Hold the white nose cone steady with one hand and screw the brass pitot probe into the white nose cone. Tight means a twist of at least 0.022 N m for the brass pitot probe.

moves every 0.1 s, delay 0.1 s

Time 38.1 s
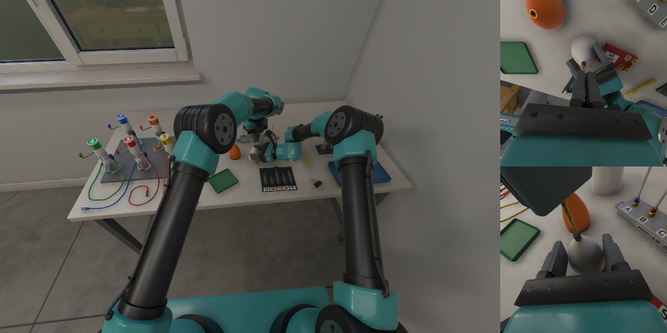C549 R507674421412534534536500593058 L508652421500600500598500522003

L500501500500552500500
L499500500500546500500
L499500500500525501500
L500500500500508501500
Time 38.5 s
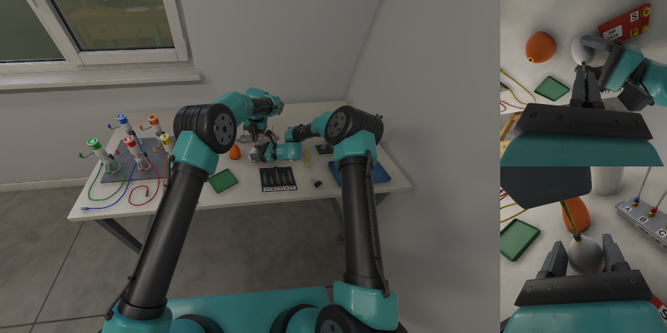C549 R507674421412534534536500593058 L508652421501600500592500461003

hold
hold
L500500500500496500510
L499500500500489500500
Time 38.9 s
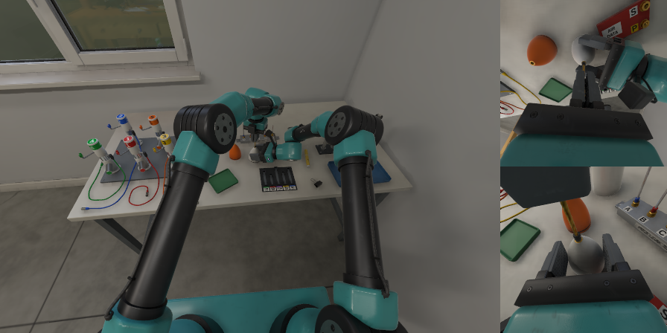C549 R507675421412534534536500593058 L508652421501600500593500463005

L499500500500473501500
L500500500500457500500
L501500500500449500500
L500500500499448500500
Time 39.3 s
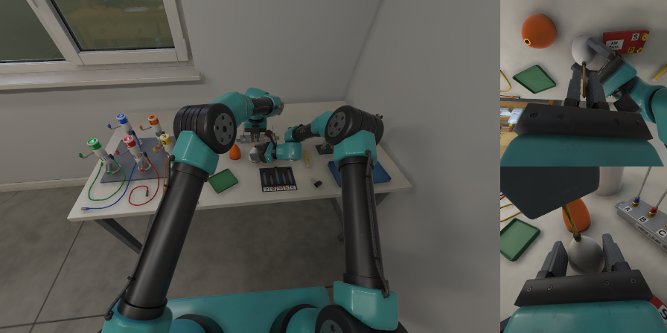C549 R507675421412534534536500593058 L508652421500600500600500509013

L500500500500448500500
L500500500500447500500
L500500500500448500500
L500500500500448500500
